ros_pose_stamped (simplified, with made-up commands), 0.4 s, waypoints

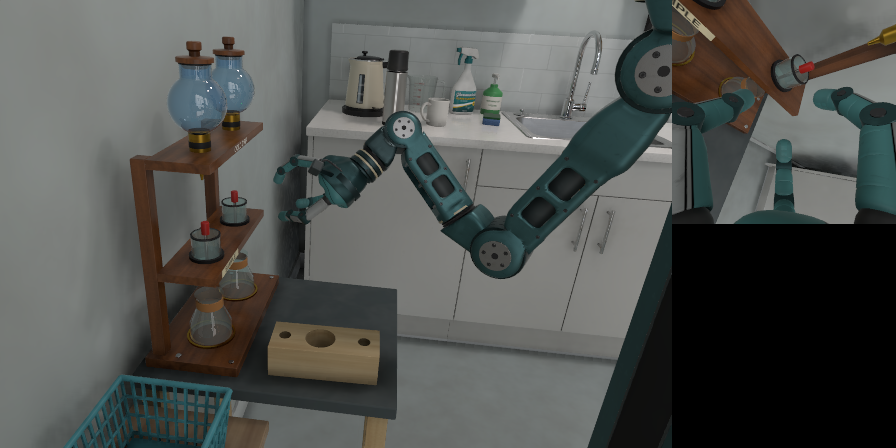R 588 -197 256, 83 -30 -47, -8 -89 44, 66, tips 0 -41 152, 35 20 152, -36 21 152. Camera 493 678 588, 0 -92 -40, -100 -3 5
pose: {position: {x: 0.5879, y: -0.1973, z: 0.2564}, orientation: {x: 0.854, y: 0.074, z: 0.468, w: 0.217}}
gripper: {position: 0.0657}
thumb: {thumb_x: 0.0000, thumb_y: -0.0412, thumb_z: 0.1523}
index: {index_x: 0.0355, index_y: 0.0205, index_z: 0.1521}
middle: {middle_x: -0.0358, middle_y: 0.0206, middle_z: 0.1525}

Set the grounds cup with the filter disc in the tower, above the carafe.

finished: true
